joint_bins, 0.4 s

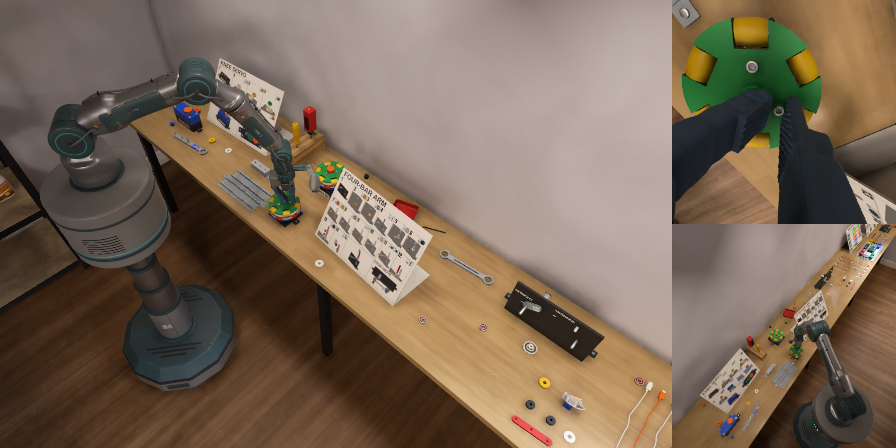R joints 87 67 84 2 26 101, 66 -627 912, 2 -5 -100, -18 -98 5, 13. Torso joints 427. Base. Camera -1183 -636 2235, 64 -8 -77, -15 -99 -1

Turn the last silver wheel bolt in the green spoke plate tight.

128 127 129 128 127 160 35 128 128 128 128
